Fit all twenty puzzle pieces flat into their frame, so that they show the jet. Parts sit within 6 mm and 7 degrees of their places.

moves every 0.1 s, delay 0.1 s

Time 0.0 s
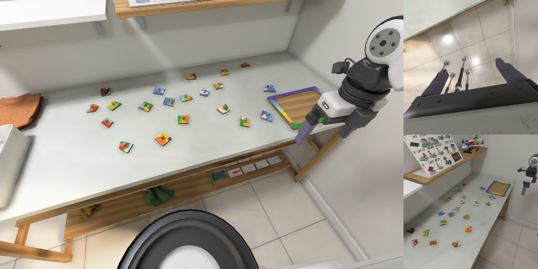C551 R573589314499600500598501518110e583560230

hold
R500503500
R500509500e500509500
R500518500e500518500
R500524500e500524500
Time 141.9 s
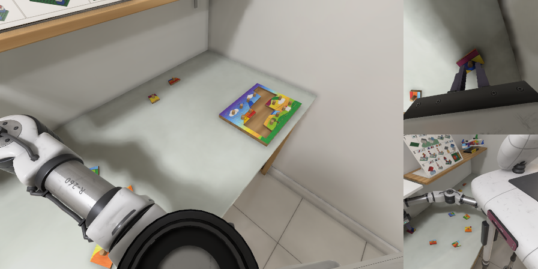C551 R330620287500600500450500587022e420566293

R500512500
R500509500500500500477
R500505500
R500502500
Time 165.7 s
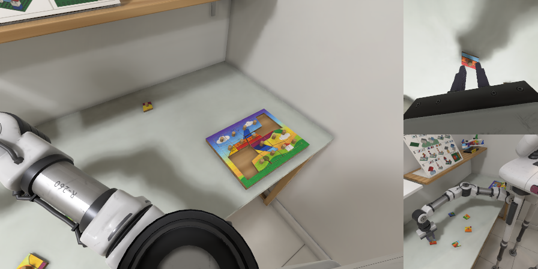C551 R335618258501600499597500526022e419561289

hold
R500503500
R500507500
R500511501
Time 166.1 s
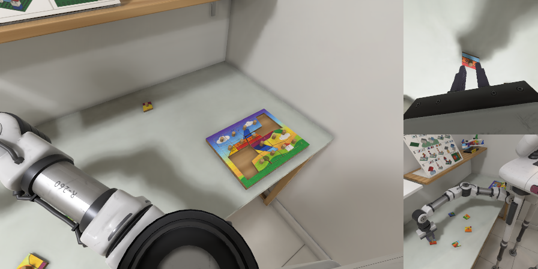C551 R335619258500600499597500526022e419561289

R500513501
R500512500
R500509500500499500477
R500506500
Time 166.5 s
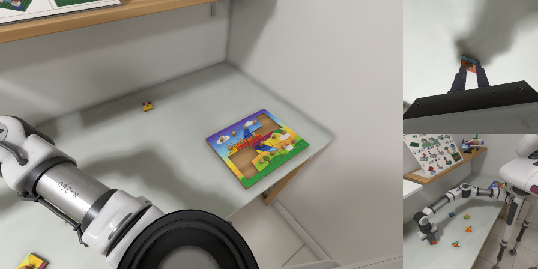C551 R335624258500600499597500526022e418564290

hold
hold
hold
hold
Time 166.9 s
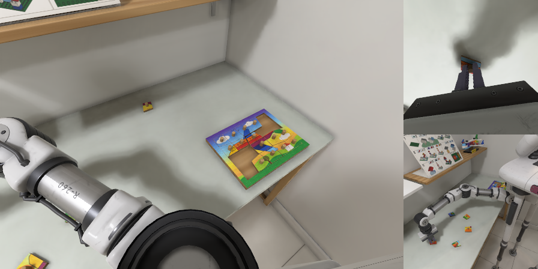C551 R335625258500600499596500526010e418564290

hold
R500493500
R501485501
R506478503e505485504
R513476506500499500500
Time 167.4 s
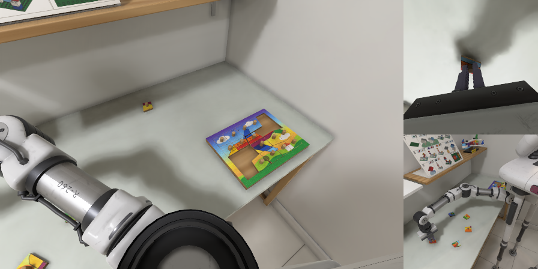C551 R335621259500600499596500526010e419563290

R526479511500497500500
R538486516500496500500
R546493520500495500500e536487539
R550498521500493499500e540489538
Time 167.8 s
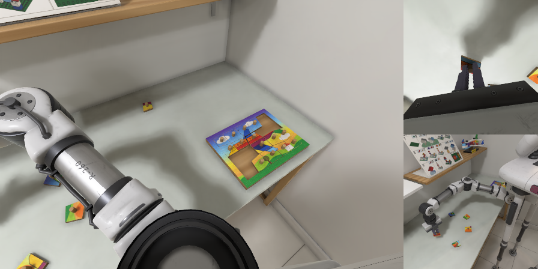C551 R348613264499600500595501531010e427557300

R552500522500493499500e543492537
R552500522499493499500e544494534
R552500522499493499500e546496531
R551500522500493499500e547497527
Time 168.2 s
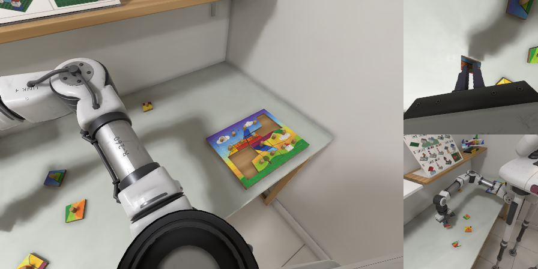C551 R370613273500600499591501541010e445553316

R551501523500493499500e549498524
R551500523500493500500e551499521
R552500522500493500500e554499518
R552500522500493499500
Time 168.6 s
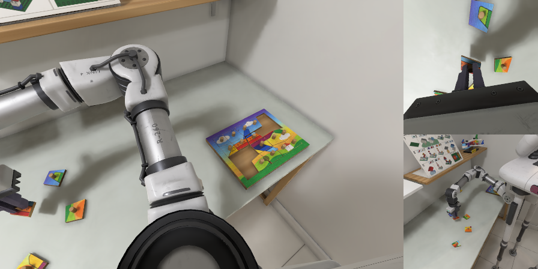C551 R392613283499600500587501550010e467551327

R552500522500493499500
R552501523500493499500
R552500523500493499500e561506504
R552500522500493499500e564506500
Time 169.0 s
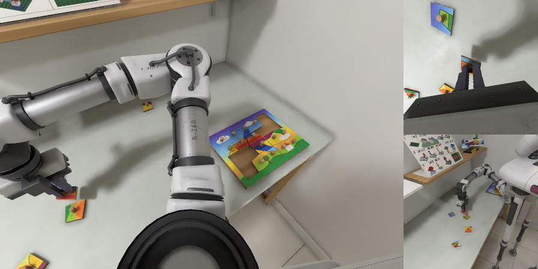C551 R415613292500600500581500559010e491553332

R552500522500493500500e562508494
R551500523500493500500e564511490
R551500523500493499500e563514486
R552501522500493499500e561515480
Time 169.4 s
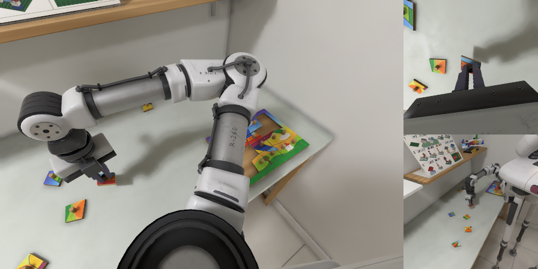C551 R437613301499600500574501567010e519557330

R552500522500493499500e560515475
R552500523500493499500e559516470
R552500523500493499500e555517466
R552500522500494499500e550518463
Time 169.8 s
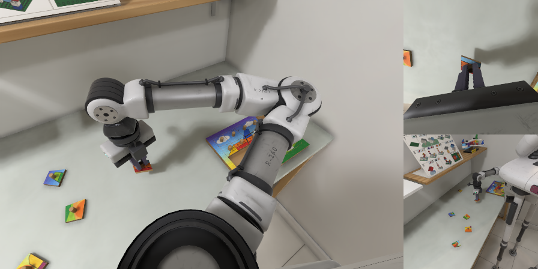C551 R460613311499600499567501574010e546564319

R551500522500494499500e545512460
R551500522500493499500e541498455
R552500522500493499500e537499454
R552500522501493500500e531504455
